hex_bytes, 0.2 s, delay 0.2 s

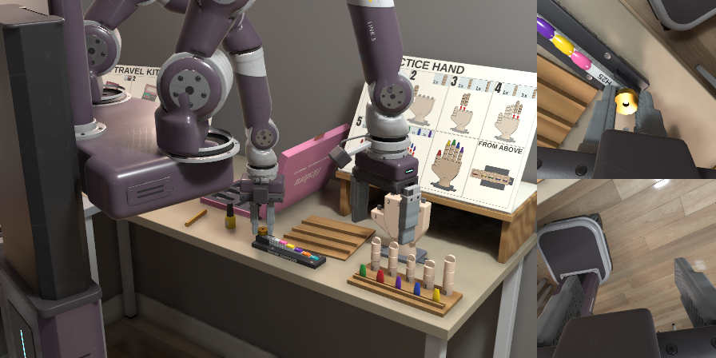R 182 482 1017, 0 100 0, 61 0 -80, 94. L -17 669 1397, 0 100 0, -99 0 11, 23. Base. Camera 1494, 0 37 93, 100 1 0

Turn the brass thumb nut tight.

8008008008008008000008008008008008008009DD800800800
